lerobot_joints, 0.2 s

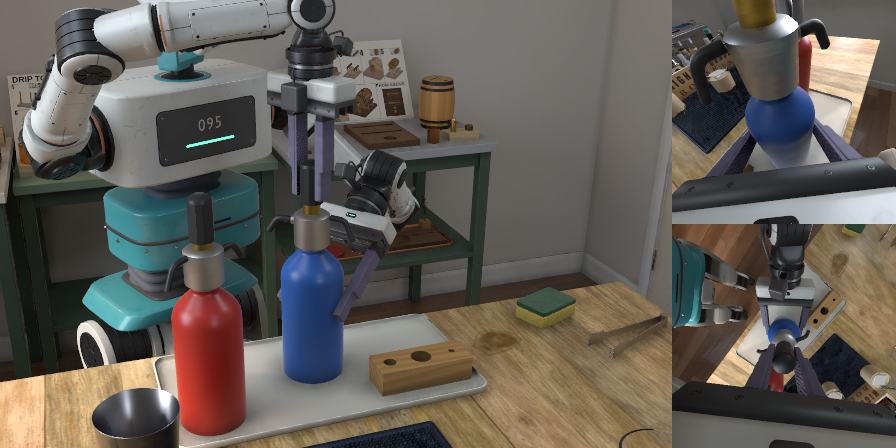R joints 130 9 -107 68 -50 98 -42, 471 -41 308, 0 -1 -100, 99 13 0, 33. L joints 43 24 -38 110 -109 75 -19, 470 -40 121, 19 -77 -61, -97 -24 0, 95. Torso joints 395. Base. Camera 1322 -760 700, -69 62 -37, 67 74 0
{"right_j1.pos": 130.5, "right_j2.pos": 9.3, "right_j3.pos": -106.9, "right_j4.pos": 68.0, "right_j5.pos": -50.3, "right_j6.pos": 97.8, "right_j7.pos": -42.2, "right_grip.pos": 26, "left_j1.pos": 43.2, "left_j2.pos": 24.0, "left_j3.pos": -38.0, "left_j4.pos": 110.0, "left_j5.pos": -109.3, "left_j6.pos": 74.7, "left_j7.pos": -19.0, "left_grip.pos": 74, "t1.pos": 395.0, "forward.pos": 0.0, "left.pos": 0.0, "turn_left.pos": 0.0}

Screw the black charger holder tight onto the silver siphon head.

{"right_j1.pos": 132.9, "right_j2.pos": 8.3, "right_j3.pos": -111.5, "right_j4.pos": 67.5, "right_j5.pos": -46.1, "right_j6.pos": 95.9, "right_j7.pos": -14.6, "right_grip.pos": 21, "left_j1.pos": 43.3, "left_j2.pos": 24.0, "left_j3.pos": -38.1, "left_j4.pos": 110.1, "left_j5.pos": -109.4, "left_j6.pos": 74.8, "left_j7.pos": -18.8, "left_grip.pos": 66, "t1.pos": 394.9, "forward.pos": 0.0, "left.pos": 0.1, "turn_left.pos": 0.0}
